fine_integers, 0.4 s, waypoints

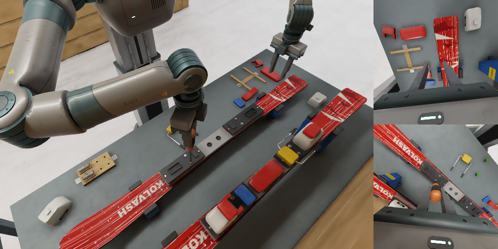R 564 -165 261, 0 0 -100, -54 84 0, 29. L 489 403 144, 0 0 -100, 100 0 0, 50. Base. Camera 833 -361 801, -48 33 -81, 62 78 -4
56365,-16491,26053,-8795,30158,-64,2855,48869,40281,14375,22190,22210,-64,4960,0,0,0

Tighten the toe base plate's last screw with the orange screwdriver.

56412,-16596,25567,8124,30363,69,0,48938,40228,14410,22195,22214,-67,4960,-22,-35,-5
